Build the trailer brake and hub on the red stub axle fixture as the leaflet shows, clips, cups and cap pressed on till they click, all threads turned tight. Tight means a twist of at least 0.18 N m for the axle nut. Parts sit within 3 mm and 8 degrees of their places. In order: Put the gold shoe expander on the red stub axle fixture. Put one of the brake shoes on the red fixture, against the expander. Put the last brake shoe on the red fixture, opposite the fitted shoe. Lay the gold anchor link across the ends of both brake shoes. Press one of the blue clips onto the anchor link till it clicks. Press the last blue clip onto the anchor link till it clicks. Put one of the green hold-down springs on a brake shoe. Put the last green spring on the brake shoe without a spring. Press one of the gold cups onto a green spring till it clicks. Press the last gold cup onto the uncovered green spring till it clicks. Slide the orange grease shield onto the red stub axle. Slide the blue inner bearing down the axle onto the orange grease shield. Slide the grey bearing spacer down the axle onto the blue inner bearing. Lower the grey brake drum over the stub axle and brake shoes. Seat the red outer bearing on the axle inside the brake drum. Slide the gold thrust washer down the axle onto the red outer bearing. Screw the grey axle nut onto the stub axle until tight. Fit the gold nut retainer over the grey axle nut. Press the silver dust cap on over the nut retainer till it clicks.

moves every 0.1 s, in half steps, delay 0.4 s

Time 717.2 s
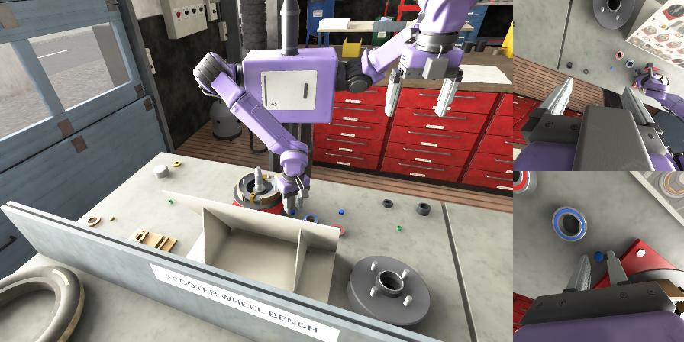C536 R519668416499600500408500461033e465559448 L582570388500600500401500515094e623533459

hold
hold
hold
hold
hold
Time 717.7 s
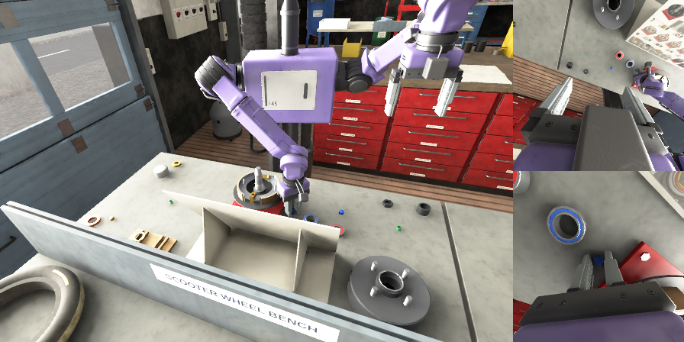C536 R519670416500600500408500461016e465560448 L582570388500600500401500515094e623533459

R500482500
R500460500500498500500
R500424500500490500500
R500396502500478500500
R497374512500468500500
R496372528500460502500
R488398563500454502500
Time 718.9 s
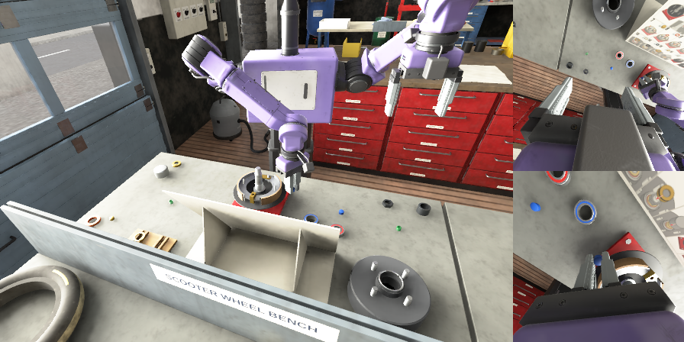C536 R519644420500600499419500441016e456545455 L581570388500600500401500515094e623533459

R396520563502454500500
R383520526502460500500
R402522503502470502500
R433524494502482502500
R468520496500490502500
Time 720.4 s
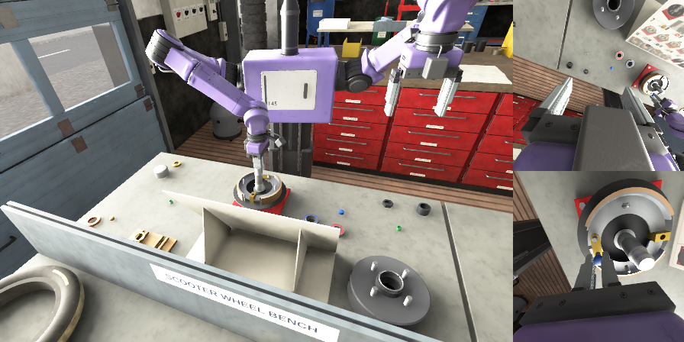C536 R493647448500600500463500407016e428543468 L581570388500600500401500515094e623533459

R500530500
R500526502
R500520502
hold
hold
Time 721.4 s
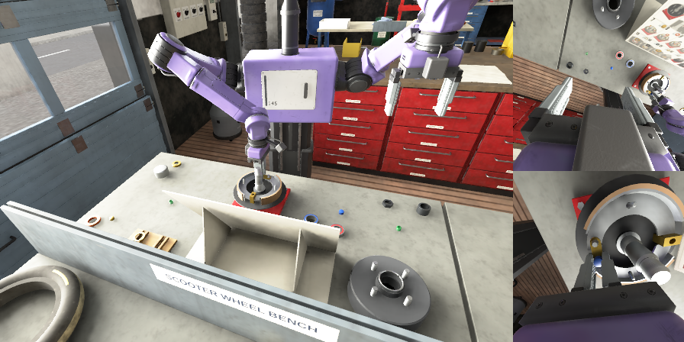C536 R493652448500600500463500407016e429545465 L582570388500600500401500515094e623533459

hold
R500502498
R500490498
R500474500e487494513
R500460500
R500456502
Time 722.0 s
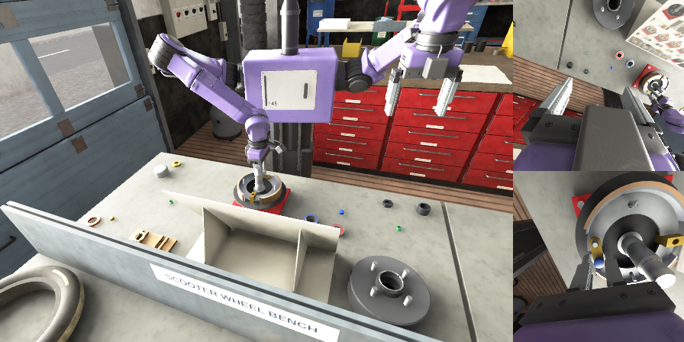C536 R493653448500600500463500407025e430546465 L582570388500600500401500515094e623533459

R500468502
hold
hold
R500500498500500500475
hold
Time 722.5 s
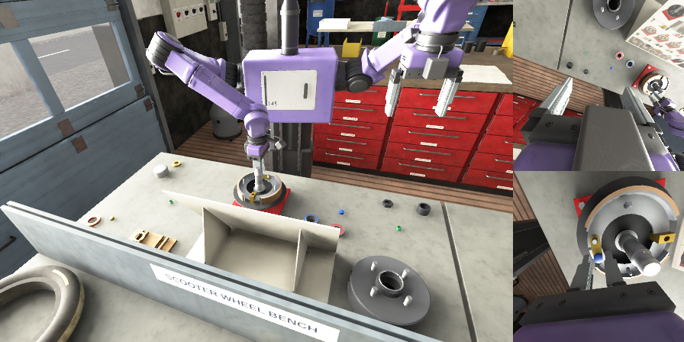C536 R493648448500600500463500407025e427544467 L581570388500600500401500515094e623533459

hold
hold
hold
R500506500
R500510500
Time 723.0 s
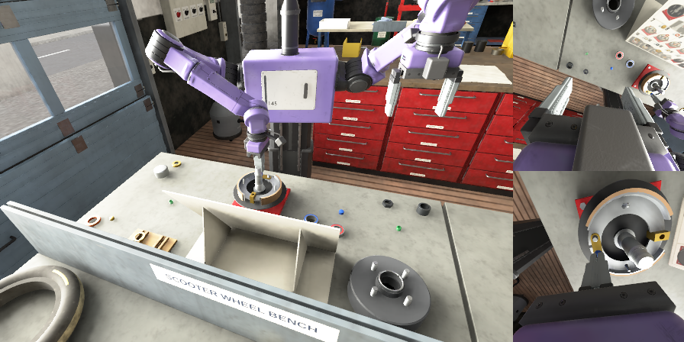C536 R493646448500600500463500407000e427543468 L581570388500600500401500515094e623533459

R500518500
R498520500
R498522500
R500522502
R500522502
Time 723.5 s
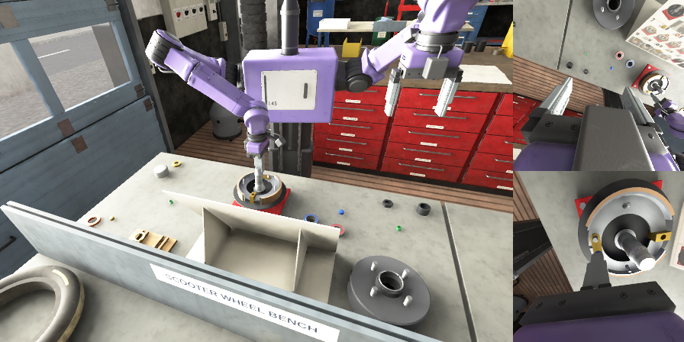C536 R493647448500600500463500407000e427543468 L581570388500600500401500515094e623533459

R500526502
R500526500
hold
hold
R500510502 L496516498500508500460
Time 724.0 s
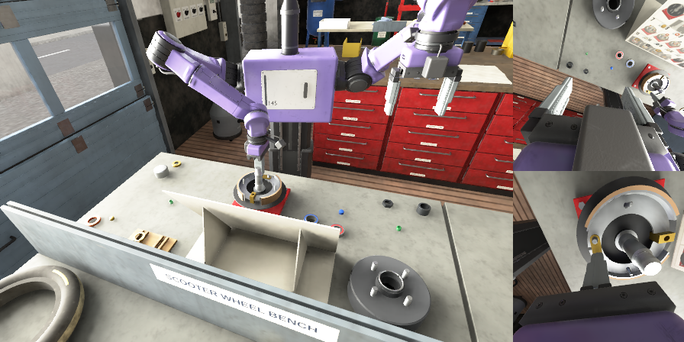C536 R493649448500600499463499407000e428544467 L581570389500600500401500515094e623533459

R500496502 L492532505500520500460
R494482500 L485564513500538500460
R482470501500504500500 L478588526500556500472
R450462499500522500500 L472608536500568500500e545558485
R412464498500544500500 L469618540500574500500e545564483
R379466494500560500500 L468622538500576500500e541568481
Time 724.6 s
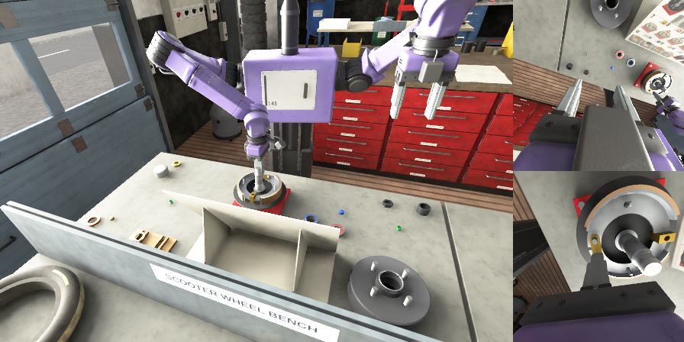C536 R493649448500600500463500407000e428544467 L581573389500600500402500521052e624534459

R363468491500566500500 L466624536500576500500e533562482
R357468494500568502500 L466624536500576500500e525560480
R357466494502568502500 L468624538502576500500e519558479
R359466495500570502500e426554625 L470624538502576500500e513558479
R359466493500568502500e426590621 L470624538500576500500
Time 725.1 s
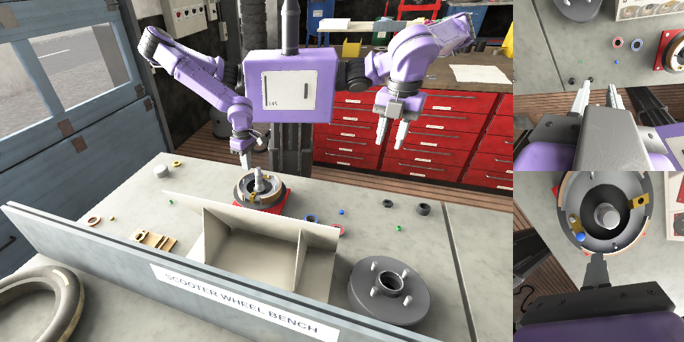C536 R478642447500600500442500418000e417542479 L575596396500600500424500565033e633545456

R359468495500568502500e429630613 L468624538500576502500
R363470495502564502500e444650594 L466624538500576502500
R388476498502552502500e464638567 L468624538500576500500
R420484497502538502500e482608537 L470622536500576500500
R456490499502522502500 L474614534500572500500
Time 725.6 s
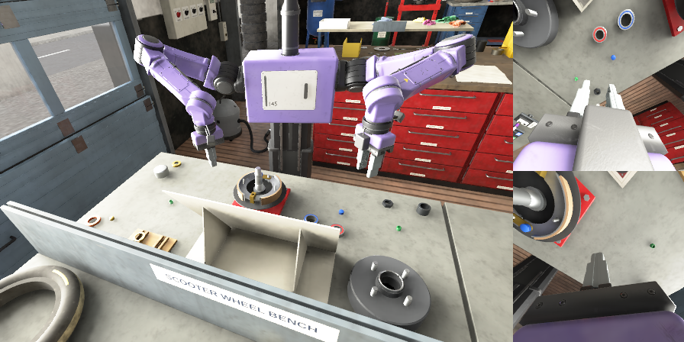C536 R449635446501600499411500455000e400551506 L569622404501600500470500595033e636557452

R480496499 L478602528500562502500
L485582519500542502500
L491560511
R498500500500500502500 L496534504
hold
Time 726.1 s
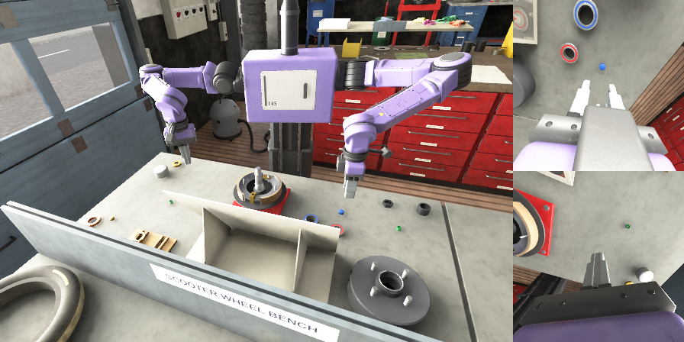C536 R430631445501600500401501485000e392578520 L562650412501600500528499596033e634569445

hold
hold
L502514500
L500530500
L500550500e493526490
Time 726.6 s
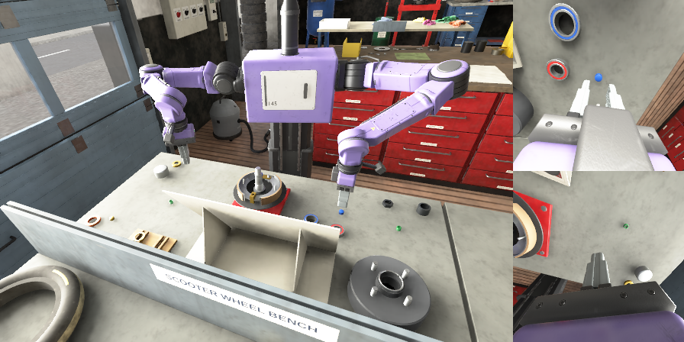C536 R430631445500600500401500485000e392577520 L560658413500600500537500593033e633572443

L500558500e493530490
L500556500
L500546500
L500526500
L500512500
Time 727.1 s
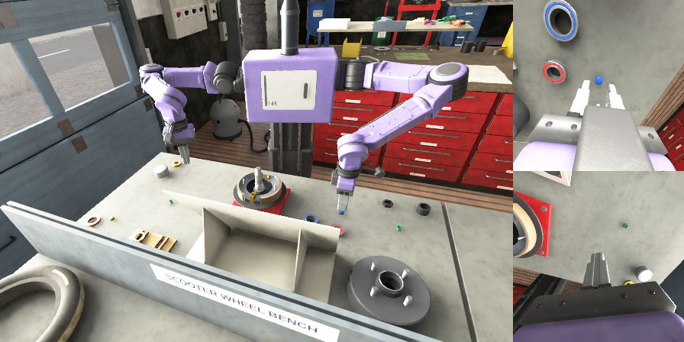C536 R430631445500600500401500485000e392577520 L560664413500600501537499593033e632575442

L500502500498500500500
L500500500498500500467
hold
L500500500
hold
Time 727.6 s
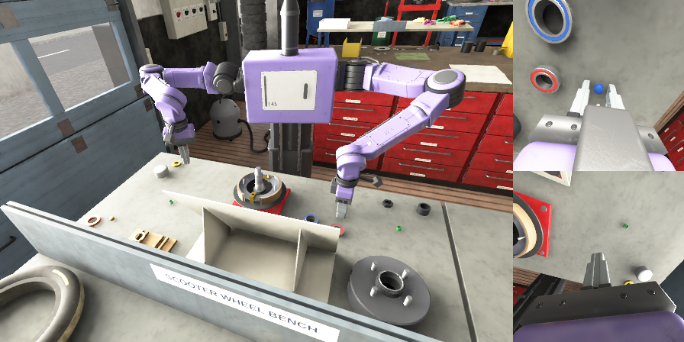C536 R430631445500600500401500485000e392577520 L560670413500600500537500593033e630578441

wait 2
L500486502
L494470504
L469452516
L440444532e467472480
L413442546e446470468
L397444555e429470461
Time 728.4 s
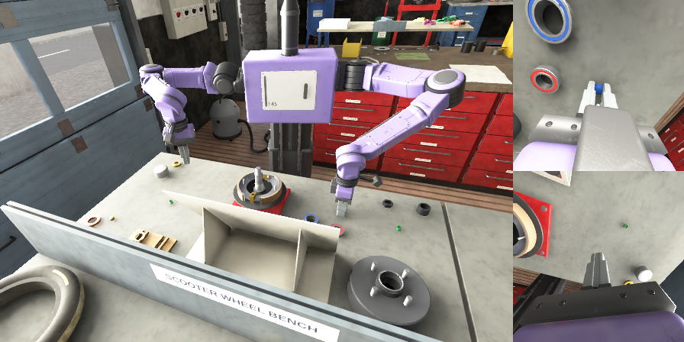C536 R430631445500600500401500485000e392577520 L560670413500600500537500593016e631578441

L390448558e419466459
L390450560e409462462
L390452560e402464467
L390450560e400464473
L390450560e396466479
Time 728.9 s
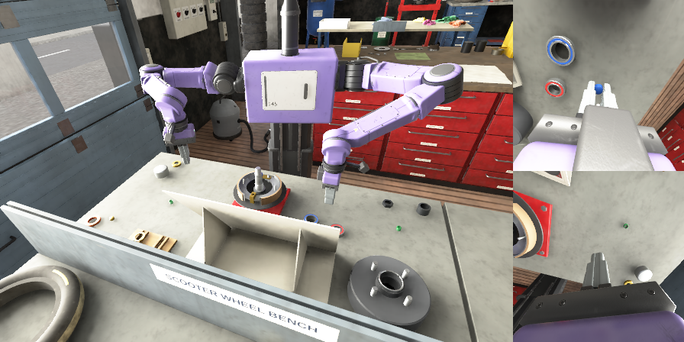C536 R430631445500600500401500485000e392577520 L548659419500600499537501593016e624572437

L390450560e395464487
L390450560e391464495
L394454559e392470501
L405478552e402486503
L423506543
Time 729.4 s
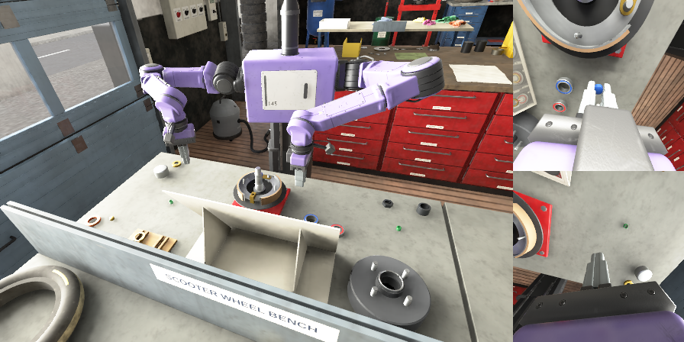C536 R430631445500600500401500485000e392577520 L525649432501600499537500593016e603564430

L450530525
L477538512
L494530502
hold
L502506500
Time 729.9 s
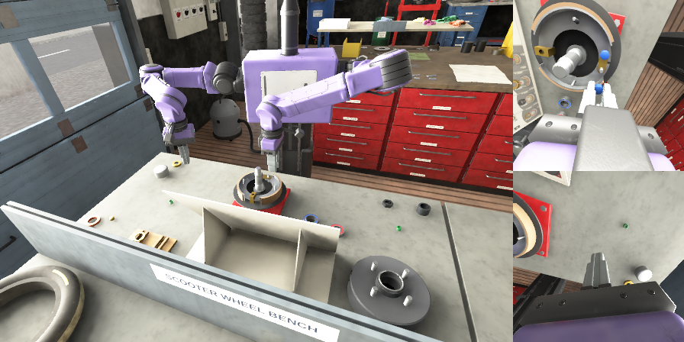C536 R429631445500600500401500485000e392577520 L504642443501600499537500593016e582559429

hold
hold
L502508498
L502518498
L502528500
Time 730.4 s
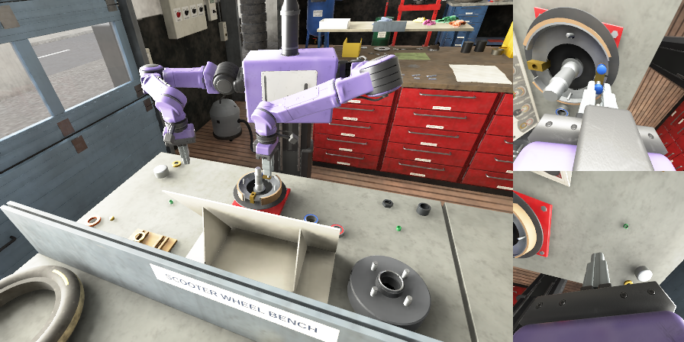C536 R430631445500600500401500485000e392577520 L501647445500600500537500593016e577561429

L500530500e496522494
L500528500
L502526500
L502524500
L502524500
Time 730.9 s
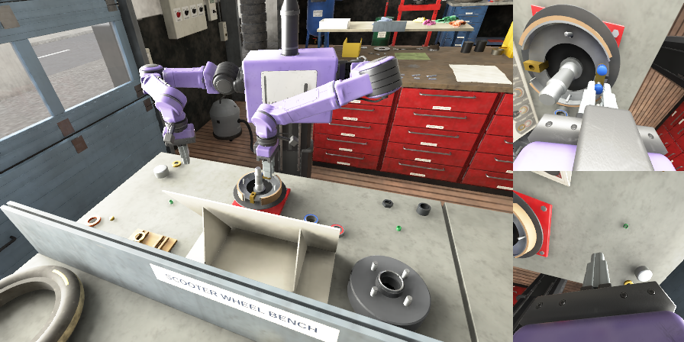C536 R430631445500600500401500485000e392577520 L501650445500600500537500593016e577563429

hold
hold
L502518500500500498510
hold
hold
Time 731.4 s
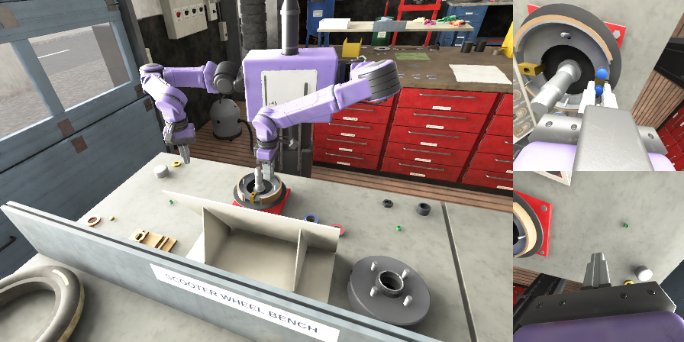C536 R430630445500600500401500485000e392577520 L501652445499600499537501593016e577565428

hold
L500506498502502500500
L500494498
L500478498
L500462498
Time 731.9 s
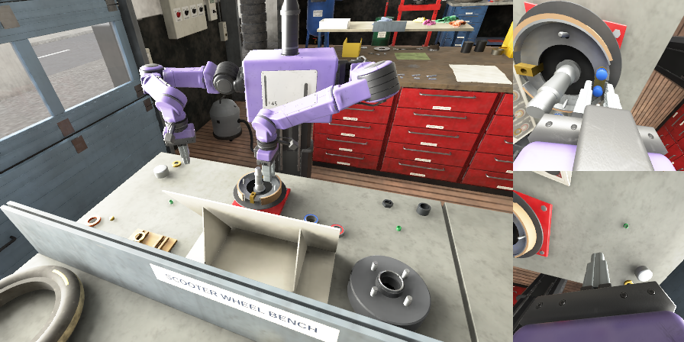C536 R430631445500600500401500485000e392577520 L501653445500600499537501593026e576565428

L498454500e508476505
L500466504e506484504
Le506498500
hold
L500500498500500500474
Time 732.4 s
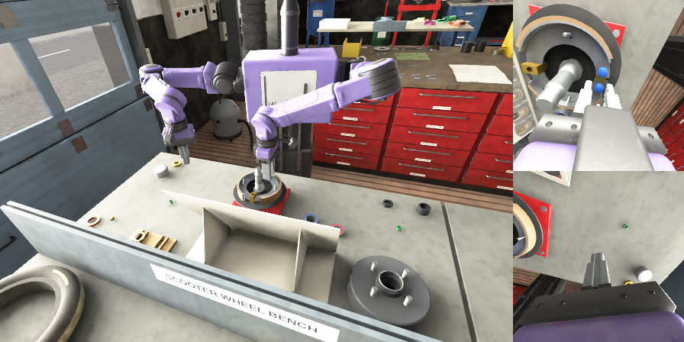C536 R429631445500600500401500485000e392577520 L501650444500600500538500593026e577563429

hold
hold
hold
hold
L500506500
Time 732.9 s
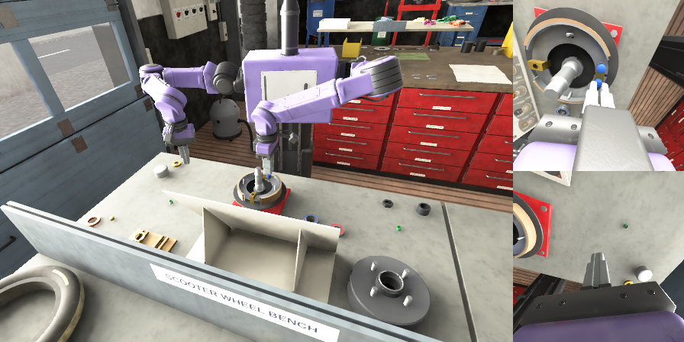C536 R430631445500600500401500485000e392577520 L501646445500600500538500593000e578562429

L500512500
L500518500
L500520502
L500522500
L500522500
L500526500
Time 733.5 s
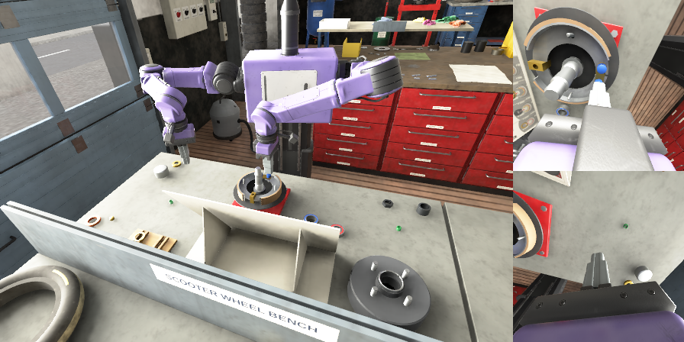C536 R430631445500600500401500485000e392577520 L501647445500600500538500593000e578562429

L502530500
hold
hold
hold
L498502496500500500510
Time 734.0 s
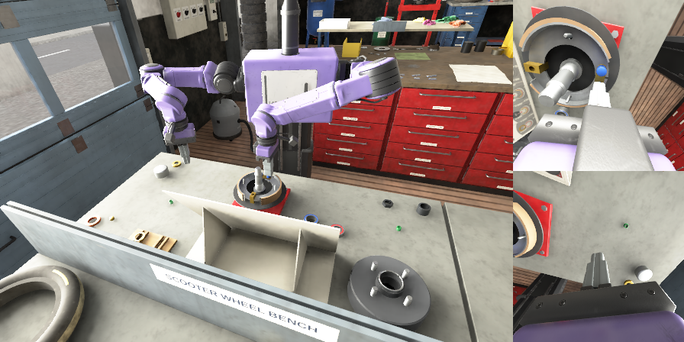C536 R430630445500600500401500485000e392577520 L501649445500600499538501593000e577563429

L498502496500500500505
hold
hold
hold
R494506496500508500530 L498488496
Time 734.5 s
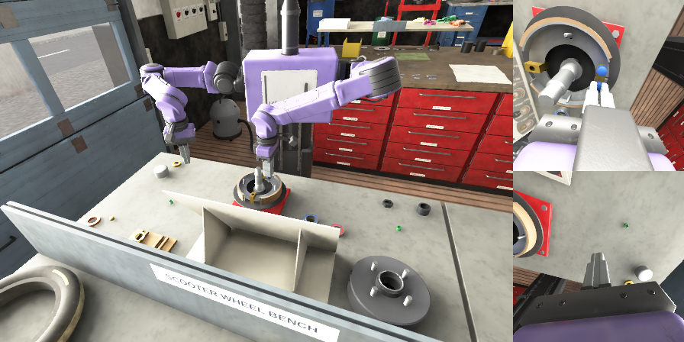C536 R430631445500600500401500485000e392577520 L501649445500600499538501593001e577563429

R488516495500518500500 L504472496
R473530492500534500500 L527454486e540474503
R465540490500550500500 L561448478e576474503
R457548487500562500500 L594456466e608484503
R455552485500570500500 L615468458
